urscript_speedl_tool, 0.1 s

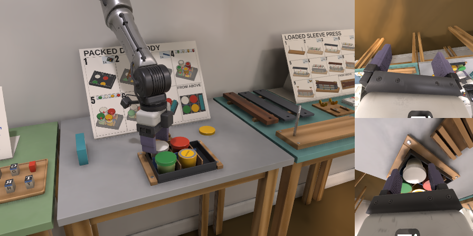R -63 368 634, 1 100 0, 41 0 91, 62. L 438 175 325, 0 100 0, -100 0 -1, 94. Base. Camera 1231, 0 42 91, 100 1 0

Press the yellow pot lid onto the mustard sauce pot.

speedl(in_tool([-0.044, 0.117, -0.033, 0.00, 0.00, 0.00]), a=5) # right
rq_move(58) # right
speedl(in_tool([0.000, 0.000, 0.000, 0.00, 0.00, 0.00]), a=5) # left
rq_move(0) # left
set_base([0.000, 0.000, 0.00])
